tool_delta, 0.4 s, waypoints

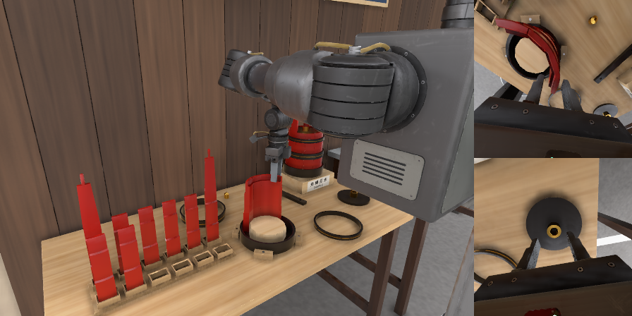R 523 555 1177, 0 100 0, 84 0 55, 54. L 138 419 954, 0 100 0, 45 0 89, 35. Base. Camera 631, 0 35 94, 100 0 0

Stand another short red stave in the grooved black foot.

R500500500501501499500 L520439446500500500500 B500500500
